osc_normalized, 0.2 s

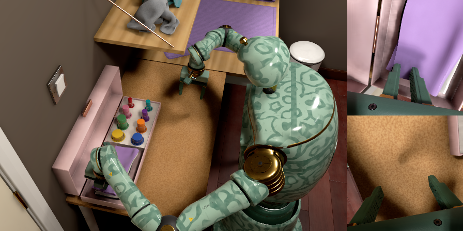R 401 -199 102, 7 8 -99, 100 2 7, 78. L 631 267 51, 22 -6 -97, -98 -1 -22, 18. Base. Camera 275 775 1113, 13 -63 -76, -98 -22 2

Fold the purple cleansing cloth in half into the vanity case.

[0.000, 0.000, 0.000, 0.000, 0.000, 0.000, -0.42, 0.000, 0.000, 0.000, 0.000, 0.000, 0.000, 0.68, 0.000, 0.000, 0.000]
